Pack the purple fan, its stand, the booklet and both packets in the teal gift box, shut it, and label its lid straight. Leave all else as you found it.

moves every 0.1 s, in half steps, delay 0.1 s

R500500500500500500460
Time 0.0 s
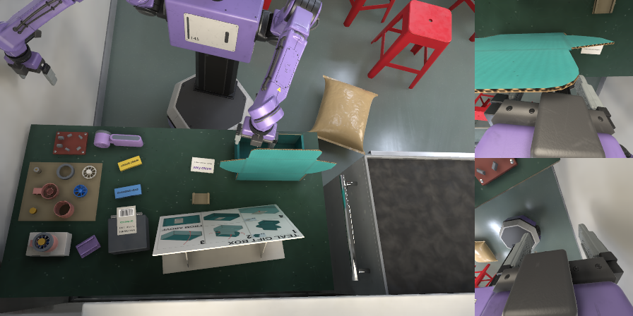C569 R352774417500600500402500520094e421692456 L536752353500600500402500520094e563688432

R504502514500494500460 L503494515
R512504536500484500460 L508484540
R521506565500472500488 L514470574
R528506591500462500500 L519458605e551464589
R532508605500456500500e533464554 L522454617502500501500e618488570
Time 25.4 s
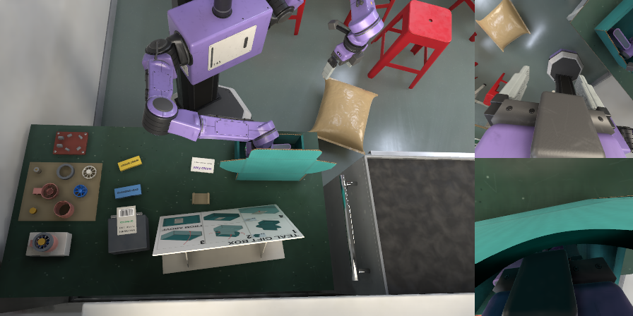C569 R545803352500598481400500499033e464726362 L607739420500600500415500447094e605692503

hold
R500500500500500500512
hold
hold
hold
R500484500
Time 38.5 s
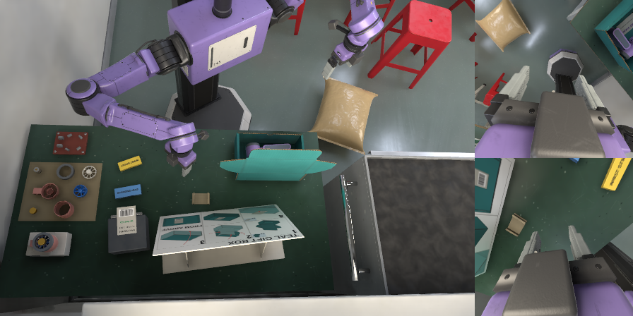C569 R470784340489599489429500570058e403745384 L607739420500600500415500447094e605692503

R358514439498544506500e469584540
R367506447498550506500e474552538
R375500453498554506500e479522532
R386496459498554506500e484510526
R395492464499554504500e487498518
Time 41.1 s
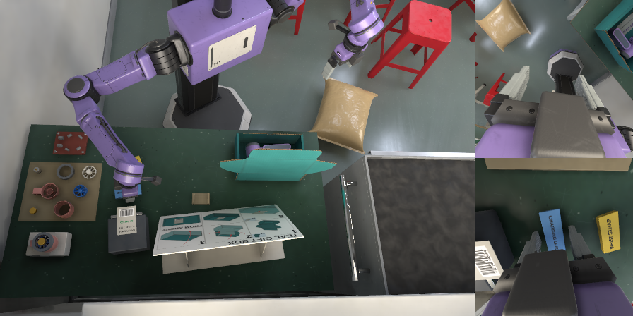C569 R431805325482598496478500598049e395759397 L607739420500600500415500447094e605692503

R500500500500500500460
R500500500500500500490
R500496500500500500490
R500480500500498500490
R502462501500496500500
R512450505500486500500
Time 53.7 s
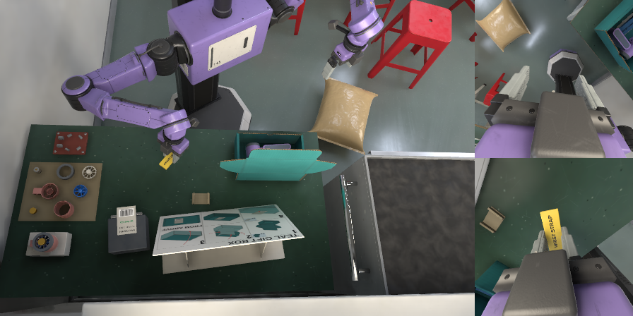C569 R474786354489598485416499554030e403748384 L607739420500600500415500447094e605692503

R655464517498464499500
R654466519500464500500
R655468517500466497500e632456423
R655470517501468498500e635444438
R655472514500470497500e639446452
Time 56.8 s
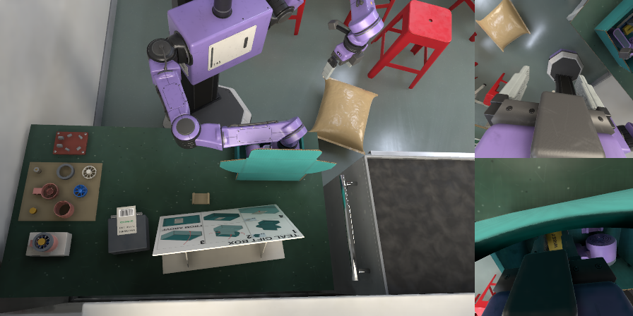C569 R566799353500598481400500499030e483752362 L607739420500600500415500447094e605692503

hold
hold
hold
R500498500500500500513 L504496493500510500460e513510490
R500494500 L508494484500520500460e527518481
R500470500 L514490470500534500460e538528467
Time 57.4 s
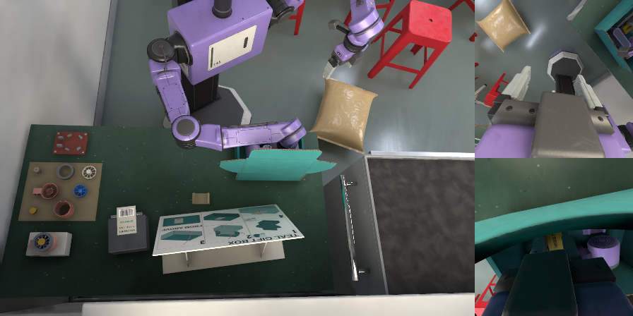C569 R566800353500598481400500499043e483752362 L607739419500600500414500450058e607693502

R500440500 L519488464500542500472e540530458
R500402500501498498500 L522486458500548500500e534526453
R497380500501494498500e503438505 L522484458500550500500e523520451
R489390504500480500500e489448501 L523484457500552500500
R477414509502464501500e475470495 L522484455500552500500
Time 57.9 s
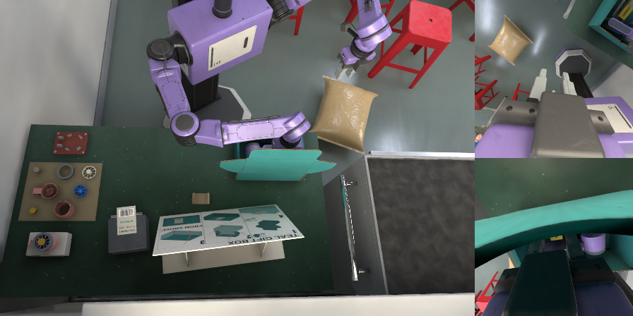C569 R566783353501598481400501496043e482744362 L612736411500600500402500478030e612697493

R457442514500452500500e456488487 L522484455500552500500
R441460518500448500487e434500482 L522484455498552499500
R423472524500446500500e420508480 L522486455498552499500
R412478531499446502500e406512481 L522484455498552499500
R401482534500446503500e401518485 L523484457500552500500
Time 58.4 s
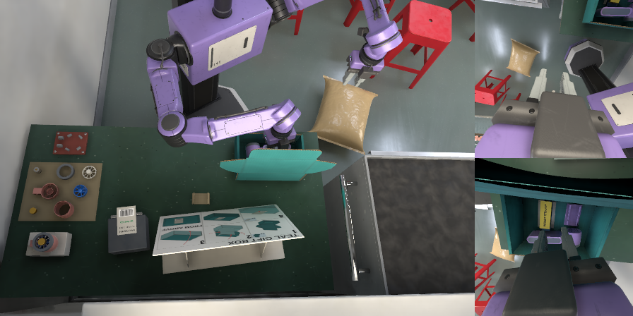C569 R555774357508598482407501463030e470743359 L616733403500600500401500513030e613700483

R395484535500446503500 L523486457500552500500
R390486535502446501500 L522486458500552500500
R387486539502444501500 L521488460498548499500
R384486539502444501500e385516510 L517488467498540499500
R383488540502444501500e388516519 L513490475498530499500
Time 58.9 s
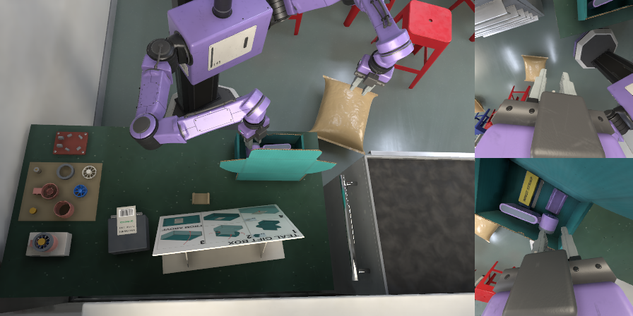C569 R534771364514598486427501432030e449746358 L620730394500600500411499545030e612702473

R384490539500446503500e389520524 L507494485
R391490537500450503500 L504498493500510500500
R406492531500458503500
R430494525502468501500
R456498515502480501500
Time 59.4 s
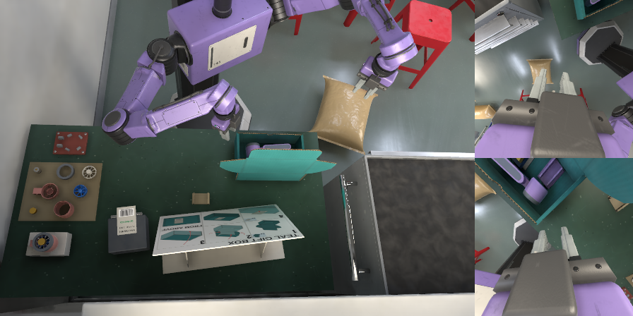C569 R514769370517598491452500412030e429749364 L621729393500600500415500553030e612703471

R478500508
L501500498
hold
hold
hold
B501500495
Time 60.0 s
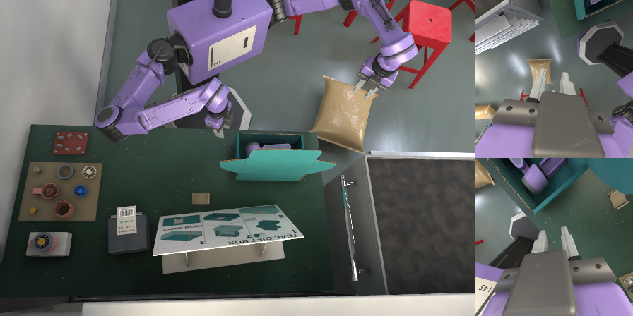C569 R512769371517598492456501410030e426749365 L621729392500600500415500553030e611703471

B502500482
L498500499 B505500463
R496500499 B507500445
L494500495 B509500435
B509500434
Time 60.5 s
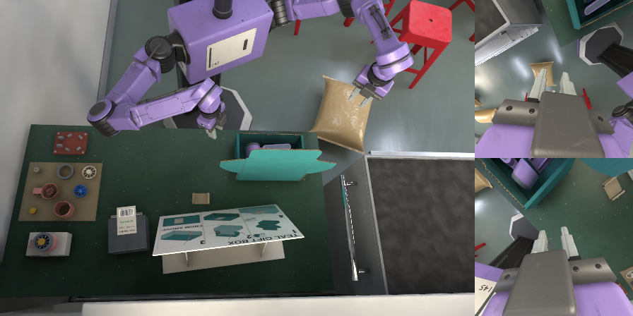C569 R501769369516598490446500416030e413749374 L612729378500600500421500562030e611703454

B508500442
B506500456
B503500476
L505498504
R504500501
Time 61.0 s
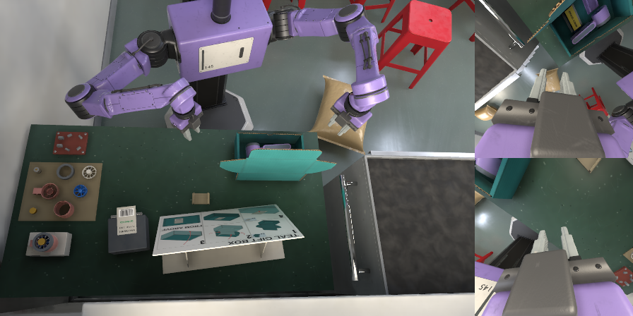C569 R485769368515598488434501425030e401749384 L596729359500600501432500573030e608703437

hold
L502500501
hold
hold
hold
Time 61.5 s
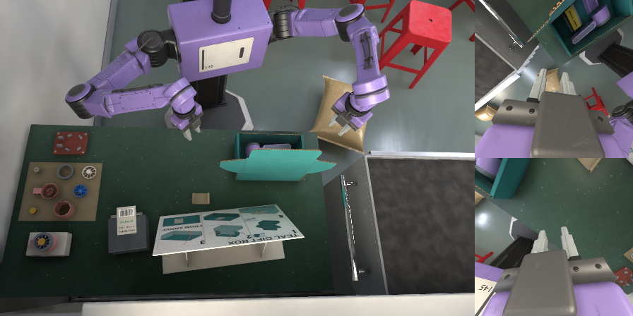C569 R486769368515598488434501425030e402749384 L597729360500600500432500573030e608703438

R507490488498492499500 L502508491500510500500
R515482473497482495500 L505518481500520500500
R524468452494470492500e516492487 L507532467500534500500
R533460439492462488500e523494482 L510542456500544500500
R538452430490458487500e528490479 L511546452500550500500
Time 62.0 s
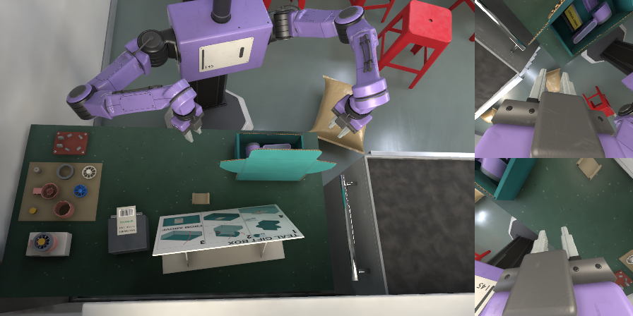C569 R488766364518598488442501419030e404748382 L598732357500600500440500580030e608706435

R541450430492456485500e533494476 L513548451500554500500
R542450431492454485500e539500472 L511548449500554500500
R544452432493454484500e540496474 L511548449500554500500
R547454435493454484500e544498472 L510548451497552500500
R550456437494454482500e550496471 L510546454497550500500
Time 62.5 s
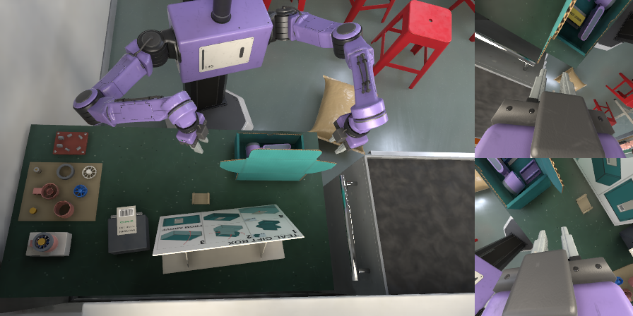C569 R496757350531595491469501405030e411747377 L600741347500600501472499596030e606714425

R553460446496456483500e551492473 L509538461497542500500
R553468453497458485500e549490476 L507528472500532500500
R546476463497466487500 L504516483500520500500
R536482475499474489500
R522490487498484493500 L500502497
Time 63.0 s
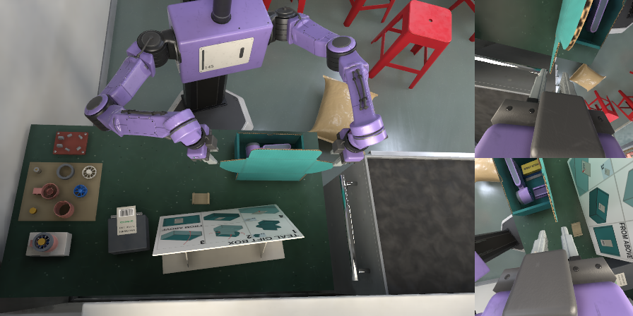C569 R506750340542591499496501400030e421746372 L601748341500600501496499600030e603719420

hold
R504498498
hold
hold
hold
R507516501 L501518498500502500500
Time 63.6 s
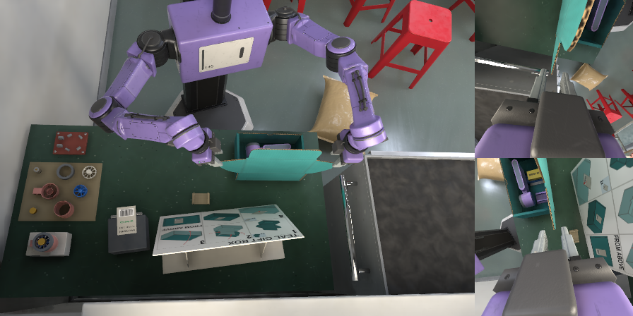C569 R508749339544590501502500400030e422746371 L601748341500600500497500600030e603719420

R516534500 L500536497498504499500
R523550501 L500554497
R527556499 L500562497
R526550501e508532496 L501556498e522516505
R520542501 L500548500e520522501
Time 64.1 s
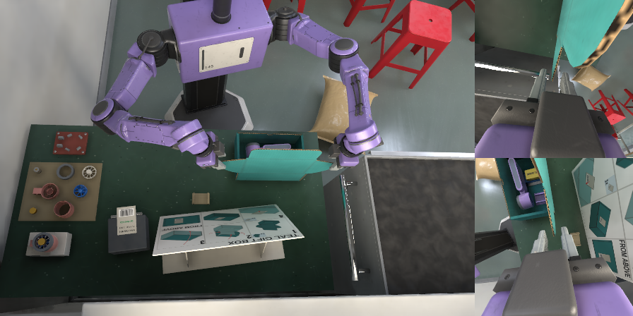C569 R512757339544590501502500400030e423750371 L601757340500600500498500600030e607722422

R513528500 L500530500
hold
hold
hold
hold
R500500500500502500470 L500500500500500500470
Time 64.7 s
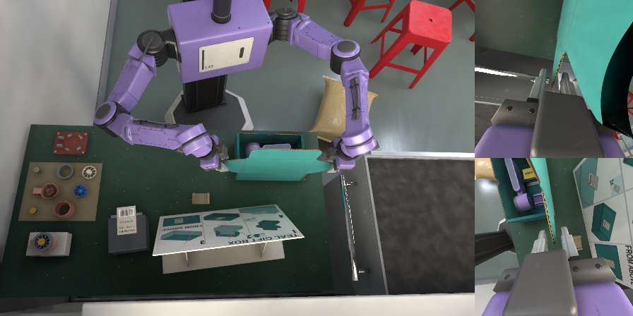C569 R513761339544590501502500400030e424752371 L601761340500600500498500600030e609724422

hold
hold
hold
R500498503500504500500 L500500503500496500500
R501498506500512500500 L499500507500488500500
